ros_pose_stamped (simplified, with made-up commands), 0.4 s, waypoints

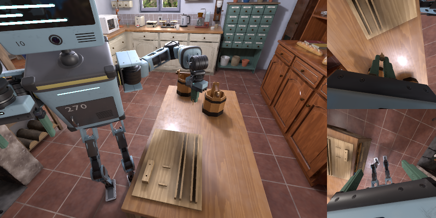R 417 -113 1184, 0 0 -100, 0 -100 0, 110. L 218 556 1029, 0 0 -100, -93 -37 0, 12. Base. Camera 836 159 1510, -75 26 -61, 34 94 -2
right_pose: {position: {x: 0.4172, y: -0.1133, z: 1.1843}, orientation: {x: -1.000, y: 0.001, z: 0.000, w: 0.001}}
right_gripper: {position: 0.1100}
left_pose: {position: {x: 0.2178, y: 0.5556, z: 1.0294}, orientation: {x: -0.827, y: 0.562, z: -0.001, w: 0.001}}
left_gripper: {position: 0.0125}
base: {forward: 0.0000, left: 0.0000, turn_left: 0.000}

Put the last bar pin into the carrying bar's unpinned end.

right_pose: {position: {x: 0.4171, y: -0.1131, z: 1.1841}, orientation: {x: -1.000, y: 0.001, z: 0.000, w: 0.001}}
left_pose: {position: {x: 0.1346, y: 0.6814, z: 1.0653}, orientation: {x: -0.905, y: 0.425, z: -0.001, w: 0.003}}
left_gripper: {position: 0.0005}
